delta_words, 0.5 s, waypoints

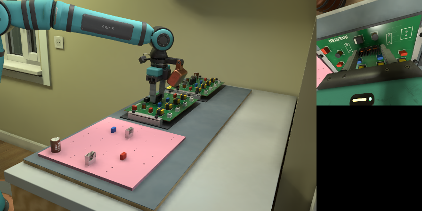R 14 351 1093, 0 100 0, 46 0 89, 65. Camera 409, 2 33 94, 100 -5 0

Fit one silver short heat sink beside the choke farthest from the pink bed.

R left 11 up 28 near 38 tipaway 0
